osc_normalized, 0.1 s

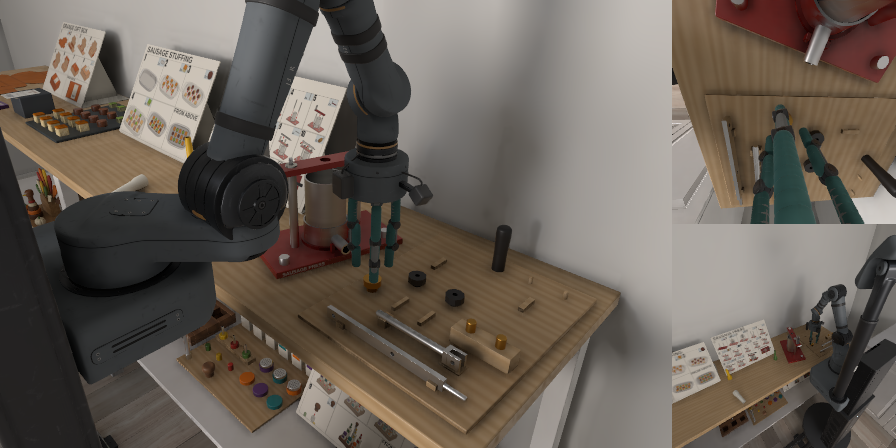R 429 -120 62, 0 0 -100, 72 69 0, 50. Base. Camera -152 -612 546, 62 62 -47, 71 -71 0

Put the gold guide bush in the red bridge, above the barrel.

[0.003, 0.004, -0.044, 0.000, 0.000, 0.000, 0.22, 0.000, 0.000, 0.000]
